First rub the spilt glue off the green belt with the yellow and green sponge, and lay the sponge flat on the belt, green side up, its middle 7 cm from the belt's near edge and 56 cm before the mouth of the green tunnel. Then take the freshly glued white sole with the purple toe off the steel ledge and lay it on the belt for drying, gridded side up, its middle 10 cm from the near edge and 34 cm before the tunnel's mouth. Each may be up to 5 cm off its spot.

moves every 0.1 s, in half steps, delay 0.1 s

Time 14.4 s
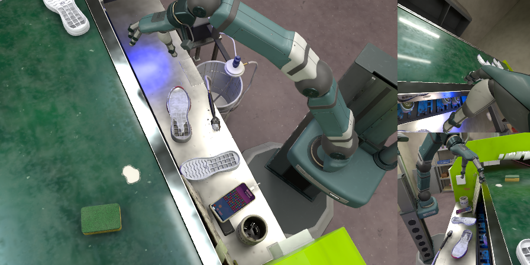C565 R493725413500600499404500528096t515488623i521606624m504606625e598715388

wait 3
Re507488498
Re510480498
Re513474498
R500502500e514474496
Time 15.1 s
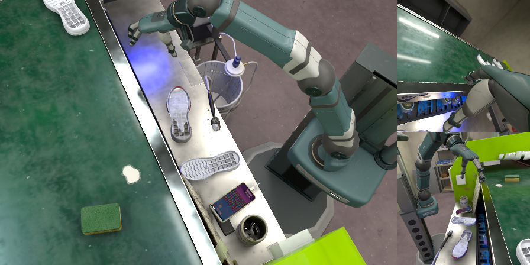C565 R493725413500600499404500528096t515488623i521606624m504606625e599713388

Re514468496
Re514466496
Re514462496
Re517460496
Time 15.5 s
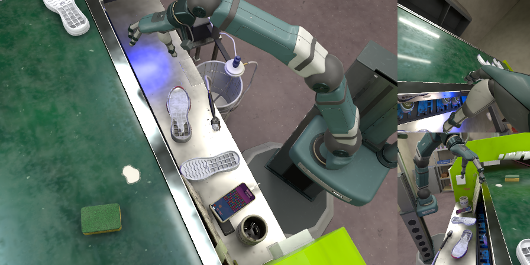C565 R493726413500600499404500528096t515488623i521606624m504606625e601707387

Re514456496
Re514454496
R500502500e514452496
Re513452498
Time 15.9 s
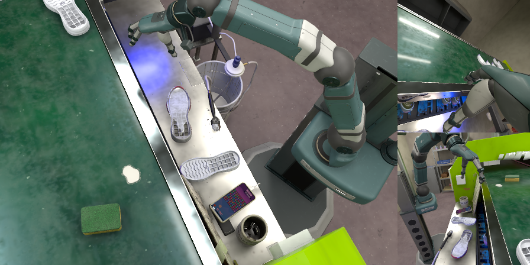C565 R493725413500600499404500528096t515488623i521606624m504606625e604698387

Re510452498
Re510452498
Re507452498
Re507452498
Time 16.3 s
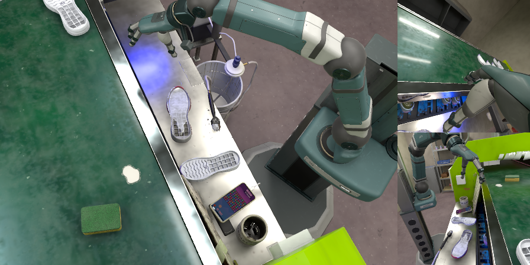C565 R493726413500600499404500528096t515488623i521606624m504606625e606688386

Re504452498
Re503454500
Re503456500
Re501456498
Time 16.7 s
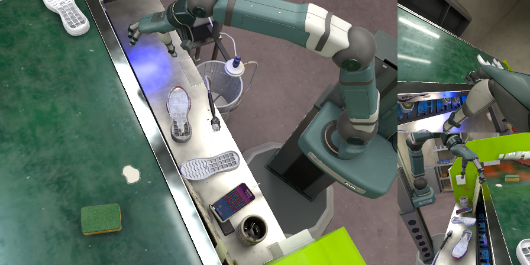C565 R493726413500600499404500528096t515488623i521606624m504606625e607678386

Re500456500
Re500456500
Re497456500
Re497456500
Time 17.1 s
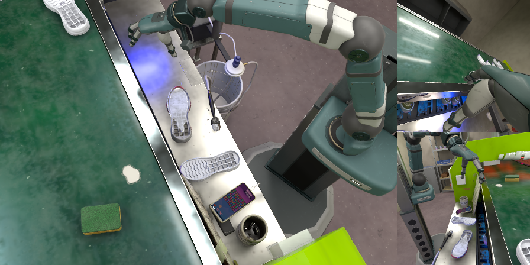C565 R493726413500600499404500528096t515488623i521606624m504606625e607669386

Re496458502
Re496460502
R500498500e494460500
Re493460502
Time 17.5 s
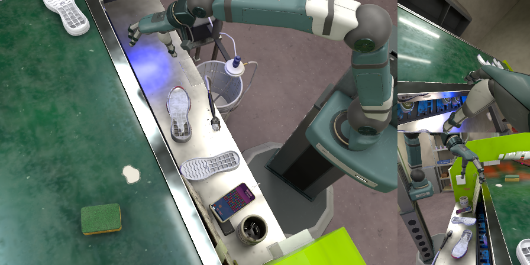C565 R493726413500600499404500528096t515488623i521606624m504606625e606661386

Re493460502
Re493462502
Re493470502
Re494476500
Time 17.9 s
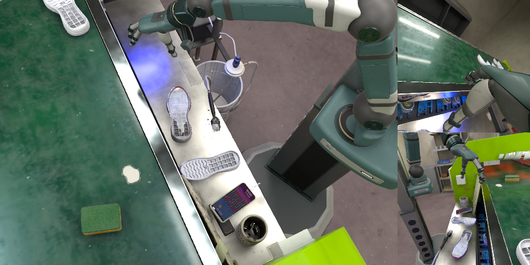C565 R493726413500600499404500528096t515488623i521606624m504606625e605653386

Re496480502
Re496482502
R500498500
Re497490500
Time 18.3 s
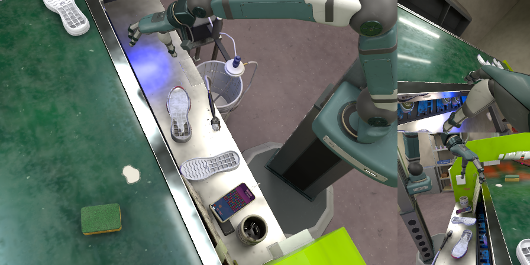C565 R493726413500600499404500528096t515488623i521606624m504606625e604648387

hold
R500496500
hold
hold
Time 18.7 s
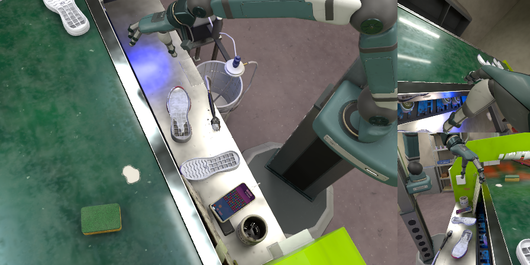C565 R493725413500600499404500528096t515488623i521606624m504606625e603647387

hold
R497502479500498500500
R491504455499494502500
R486508427497490500500
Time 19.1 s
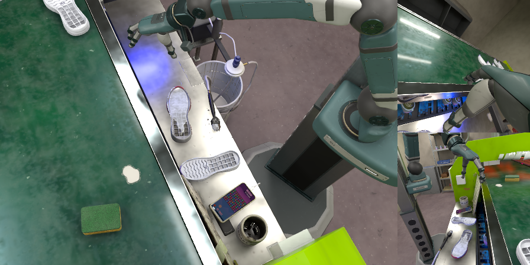C565 R493726411500600499404500527096t515488623i521606624m504606625e603647387

R483508406497488500500
R480510394496486502500
R478512390496486502500
R478512387496486502500
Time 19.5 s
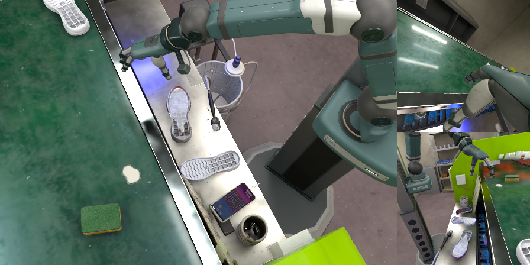C565 R489728392499600497402500518096t515488623i521606624m504606625e602647382

R477512386496486502500
R477512386494486500500
R478512387496486499500
R478512387496486499500
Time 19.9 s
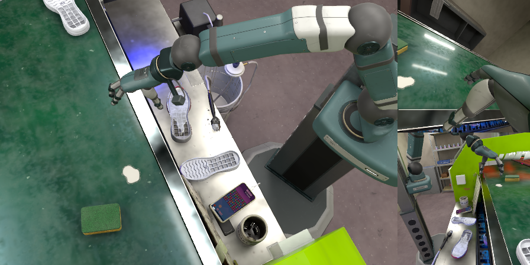C565 R484730370499600493400500508096t515488623i521606624m504606625e598649376

R478512387496486502500
R478512387496488502500
R478512387494488500500
R478512387494488500500
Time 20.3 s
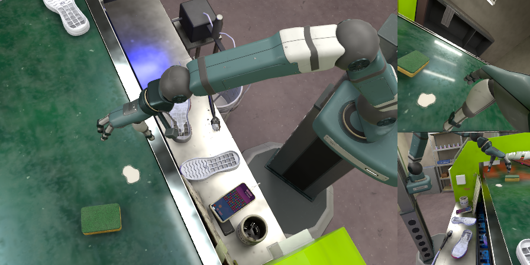C565 R479733347500600491400500498096t515488623i521606624m504606625e592653369

R478512387494488500500
R478512387494490500500
R478514390494490500500
R476520396496490502500
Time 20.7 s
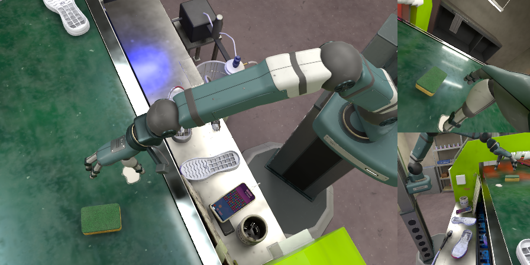C565 R475735325501599487400500491096t515488623i521606624m504606625e586660361

R475524406497492500500
R477528431497494500500
R481526458
R489516482
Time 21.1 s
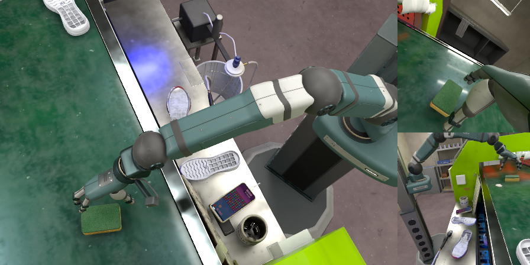C565 R470741308502599486401500485096t515488623i521606624m504606625e579671353

hold
hold
hold
R494516492500500500500
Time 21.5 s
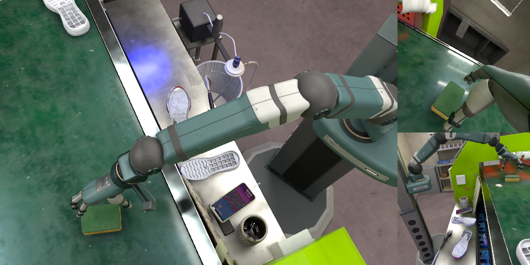C565 R469742307502599485401500485096t515488623i521606624m504606625e577674352

R486532486500498500500t500501500i500499500
R484552481m500499500
R488558487
R495554493m500498500
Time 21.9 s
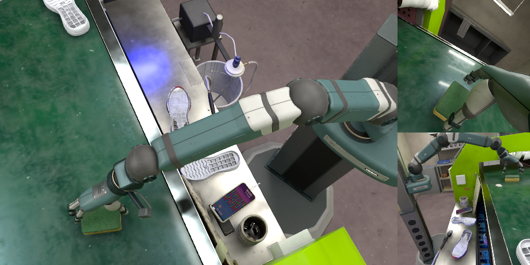C565 R467748304502599485401500484096t515489623i521604624m504606625e575679350

R498540499
R500522500
hold
hold
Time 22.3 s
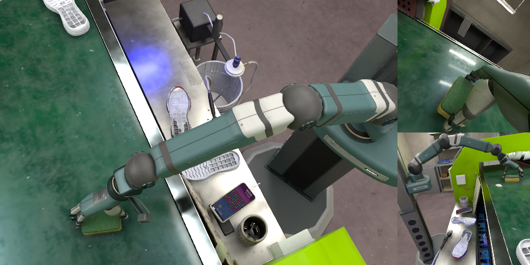C565 R466756303502599485401500484096t515489623i521605624m504604625e573683349

Rt500509501i500493501m500494500
Rt500515501i500485501m500488500
Rm500488500
Rt500507500i500494500m500495500
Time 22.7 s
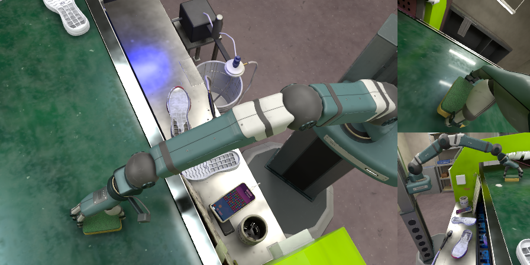C565 R466756303502599485401500484084t515497624i521596625m504597625e573683349

Rt500500501i500495500m500495500
Rt500499500m500495500
hold
Rt500507501m500499500
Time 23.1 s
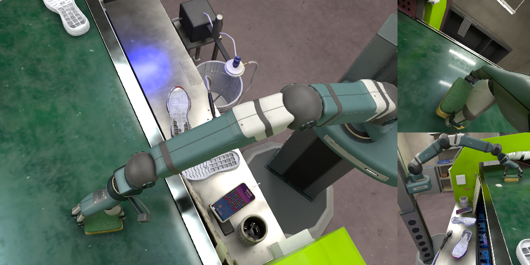C565 R466756303502599485401500484081t515496624i521592625m504593625e573683349

Rt500516502i500491501m500497500
Rt500524501i500486501m500494500
Rt501524500i500485500m500493500
hold
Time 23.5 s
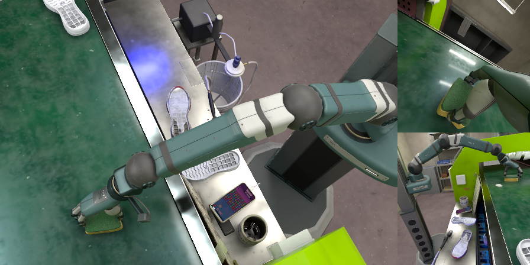C565 R466756303502599485401500484068t515505625i521586626m504591625e573683349

Ri500489499m500493499
Rt500511499i500492499
Rt500507499i500494500
Rt499505499i500496500m500496500
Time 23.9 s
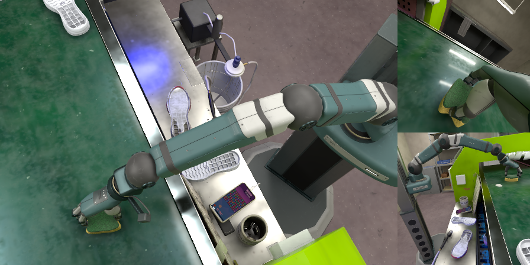C565 R466756303502599485401500484058t516511625i521581625m504587625e573682349

R502496501t499503499i500497500
R509478508t499503500i500497500
R524464518t500503500i500498500m500498500
R551460536500502500500
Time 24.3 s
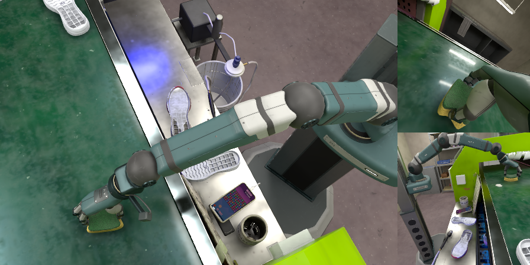C565 R467754304502599485401500484063t515506624i521583626m505586625e574681349

R572472551500504500500t500504500
R583490560500504500500
R578506556501504498500i500497500
R562510545500504497500
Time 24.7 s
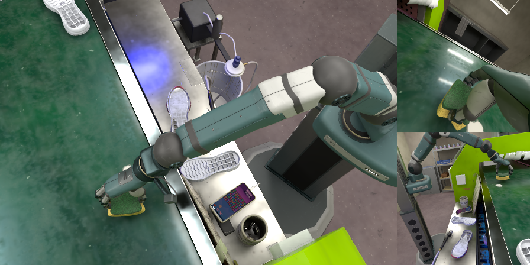C565 R481749314501599485401499487066t515504624i521584626m505587625e584664355

R541508529t500505500
R520504514
Ri500498500
hold
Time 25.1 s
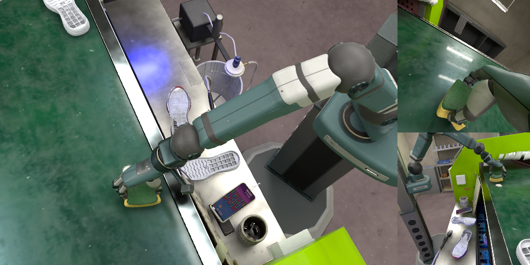C565 R489751320501599485401500488067t515503624i521584626m505587625e590657358

R498500499500500500500
R500500500
hold
R500504500
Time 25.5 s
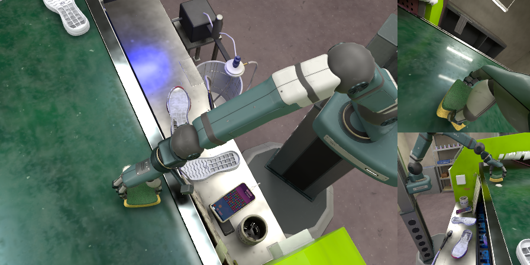C565 R489751319501599485401500488067t515503624i521585626m505587625e590657358

R500522500
R500538500
R500536500
R494524513500502500500
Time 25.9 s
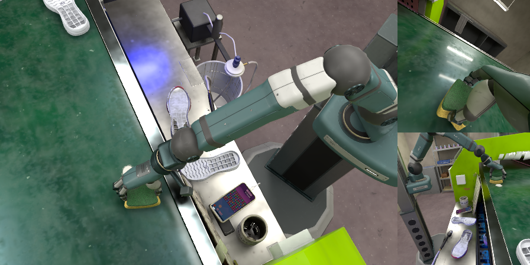C565 R489756319501599485401500488068t515503624i521585626m505587625e589659358

R477512551500510500500
R459508588500516500500
R448506611500520500500
R447504615500520500500
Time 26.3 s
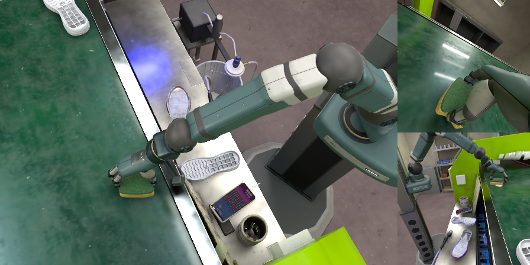C565 R483758331500599485400499496069t517502624i521585626m505587625e586660360

R447502615500520500500
R459502591500516500500
R495502515500502500500
R529502441500488500500
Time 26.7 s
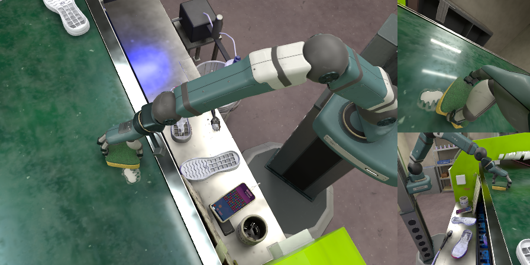C565 R475758349499599485400500508069t517502624i521585626m505587625e581664368

R549502400502480501500
R554502391500480500500
R552502389500480500500
R540502413501484498500
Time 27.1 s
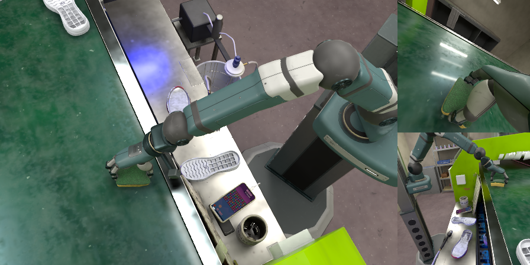C565 R484758330500599485400499495069t514503624i521586626m505587625e585661362

R506502487501498498500
R471502562498512499500
R452502603498520499500
R448502611500520500500
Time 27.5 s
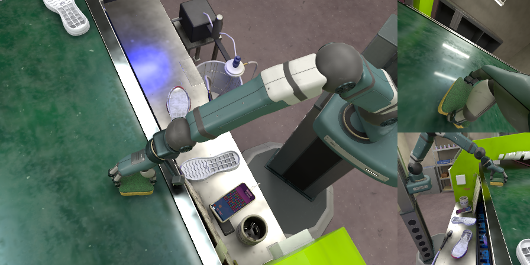C565 R485758328501599485400500494069t516503624i521585626m505587625e586661361

R448502611500520500500
R459502588500516500500
R493502515500502500500
R528500440502488501500
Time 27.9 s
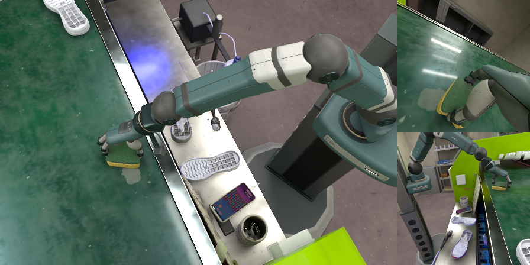C565 R475758349499599485400500508069t516502624i521585626m505587625e581664368

R550500398502480501500
R555502389500480500500
R552502389500480500500
R539502415500484500500
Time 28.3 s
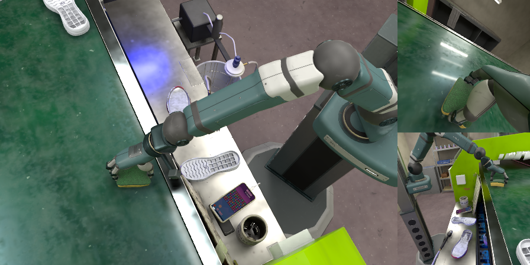C565 R484758330501599485400500495069t514503624i521586626m505587625e585661362

R505502488500498500500
R469502561498514499500
R450502602498520499500
R447502612500520500500
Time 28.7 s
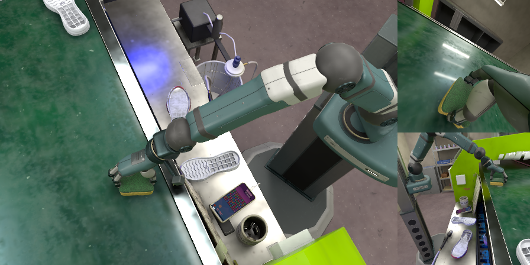C565 R483758331501599485400500496069t516503624i521586626m505587625e586661361

R447500612500520500500
R460502587500516500500
R495502512500502500500
R531502439502488501500
